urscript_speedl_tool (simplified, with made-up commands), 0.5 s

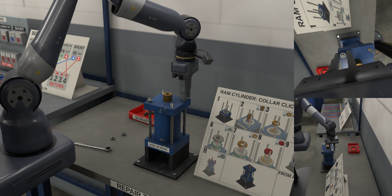R 119 420 1102, 0 100 0, -47 0 -88, 24. Base. Camera 665, -1 36 93, 100 2 0

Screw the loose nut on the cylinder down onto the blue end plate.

speedl(in_tool([0.001, -0.001, -0.001, 0.00, 0.00, 0.10]), a=5)
rq_move(235)
set_base([0.000, 0.000, 0.000])
